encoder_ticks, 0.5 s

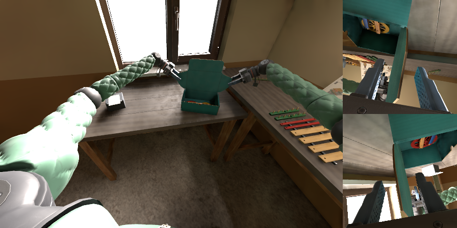R joints 77 29 -72 56 126 -75 -76, 1014 -125 178, -7 82 -57, -100 -9 0, 46. L joints 69 39 -61 68 118 -72 -67, 985 221 178, 7 -82 -57, 100 8 0, 46. Torso joints 593. Base. Head 17 42. Camera 147 25 607, 70 22 -68, 29 -96 0
2921,2379,1233,2691,3487,1191,1185,46,2836,2489,1358,2820,3391,1227,1291,46,593,0,0,2048,2242,2526

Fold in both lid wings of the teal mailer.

2923,2375,1218,2695,3495,1207,1181,0,2838,2484,1344,2822,3394,1242,1289,6,592,0,0,2048,2241,2526
